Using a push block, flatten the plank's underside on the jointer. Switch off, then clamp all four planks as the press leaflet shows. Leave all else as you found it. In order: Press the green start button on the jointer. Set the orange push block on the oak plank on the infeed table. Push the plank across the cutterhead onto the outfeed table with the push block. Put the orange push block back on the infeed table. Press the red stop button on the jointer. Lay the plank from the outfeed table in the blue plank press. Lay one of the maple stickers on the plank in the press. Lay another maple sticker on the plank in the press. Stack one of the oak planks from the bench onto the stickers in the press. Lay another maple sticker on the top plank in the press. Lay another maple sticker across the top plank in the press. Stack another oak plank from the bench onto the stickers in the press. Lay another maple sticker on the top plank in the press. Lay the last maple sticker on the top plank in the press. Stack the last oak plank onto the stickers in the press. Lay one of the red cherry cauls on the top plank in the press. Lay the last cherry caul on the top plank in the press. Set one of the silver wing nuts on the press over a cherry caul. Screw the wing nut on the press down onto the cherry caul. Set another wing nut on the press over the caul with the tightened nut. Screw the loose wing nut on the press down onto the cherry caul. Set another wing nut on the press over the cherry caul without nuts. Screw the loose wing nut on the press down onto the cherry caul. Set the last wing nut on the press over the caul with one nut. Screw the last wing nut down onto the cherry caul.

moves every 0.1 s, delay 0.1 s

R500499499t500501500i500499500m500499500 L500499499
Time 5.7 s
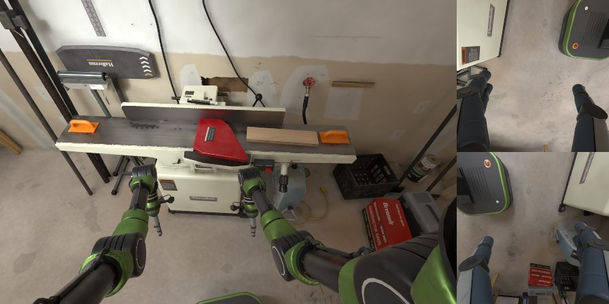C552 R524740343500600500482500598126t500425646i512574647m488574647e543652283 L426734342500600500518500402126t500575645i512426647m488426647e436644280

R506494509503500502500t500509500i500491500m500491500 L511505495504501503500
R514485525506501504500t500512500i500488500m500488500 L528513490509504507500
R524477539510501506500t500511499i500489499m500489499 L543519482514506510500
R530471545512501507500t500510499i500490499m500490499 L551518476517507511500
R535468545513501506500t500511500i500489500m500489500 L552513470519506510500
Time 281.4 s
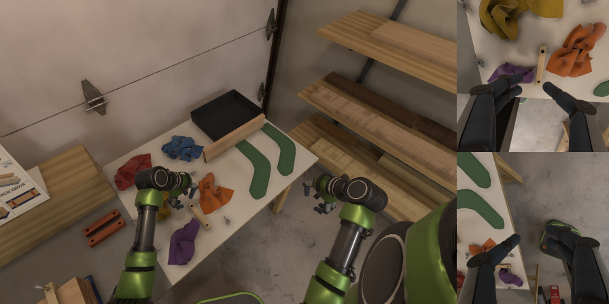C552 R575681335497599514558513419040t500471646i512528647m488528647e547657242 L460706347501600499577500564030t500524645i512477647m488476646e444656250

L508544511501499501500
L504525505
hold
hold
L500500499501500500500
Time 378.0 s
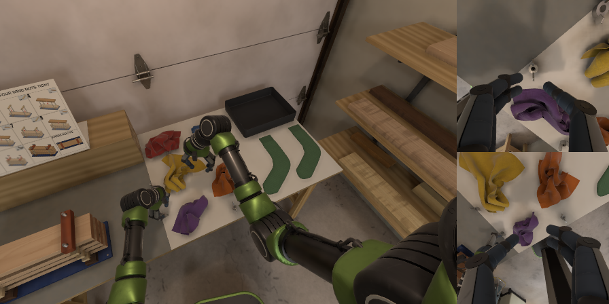C552 R473679369500600500600500493044t500469646i512530647m488530647e530645294 L431726345500600500534500594033t500526646i512476647m488476647e442657244

L495515502500488500500
L495520502500488500500
L496521501
L499520501
L500520500
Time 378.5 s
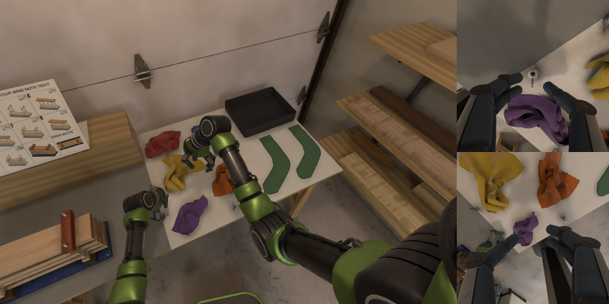C552 R473679369500600501600500493044t500469646i512530647m488530647e530645294 L430733346500600500524500597033t500526646i512476647m488476647e441657246

L500520499
L500519499
L500514499
hold
hold
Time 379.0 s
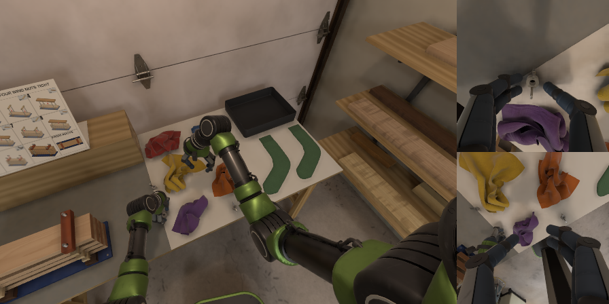C552 R473679369500600501600500493044t500469646i512530647m488530647e530645294 L430740346500600500523500597033t500526646i512476647m488475647e441656248

hold
hold
hold
Lt500495500i500505500m500505500
hold
Lt500495500i500505500
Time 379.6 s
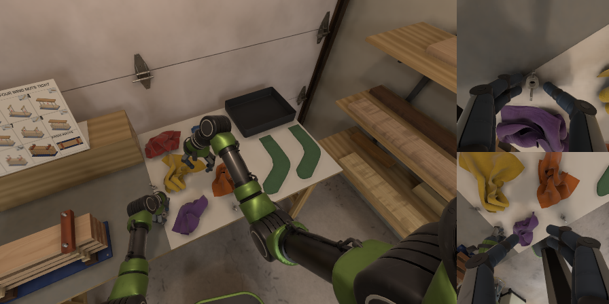C552 R473679369500600501600500493044t500469646i512530647m488530647e530645294 L429740346500600500523500597030t500524646i512478647m488477647e441657248

Lt500495500i500505500m500505500
Lt500495500i500505500m500505500
Lt500495500i500505500m500505500
Lt500495500i500505500m500505500
Lt500497500i500501500m500505500
